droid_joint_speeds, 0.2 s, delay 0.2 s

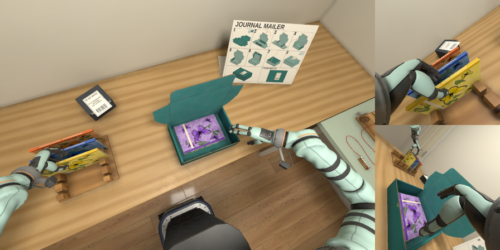R joints 2 69 7 126 103 -50 -5, 429 -274 191, 31 30 -90, 64 64 43, 81, tips 12 -10 103, 18 88 105, 4 89 105. L joints 58 80 -54 95 92 -53 54, 573 341 159, 1 -26 -97, -100 -4 0, 29, tips 13 -17 105, 17 -59 106, 4 -59 105. Torso joints 245. Base. Camera 344 30 774, 31 -21 -93, -37 -93 9

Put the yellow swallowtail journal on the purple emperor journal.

[0.00, 0.00, 0.00, 0.00, 0.00, 0.00, 0.00, 0.00, 0.000, 0.000, 0.000, 0.000, 0.000, 0.000, 0.000, 0.000, 0.000, -0.07, -0.05, -0.01, -0.03, -0.09, 0.08, -0.01, 0.83, 0.000, -0.013, 0.000, 0.001, 0.017, 0.000, 0.000, 0.019, 0.000, 0.000, 0.000, 0.000, 0.00]
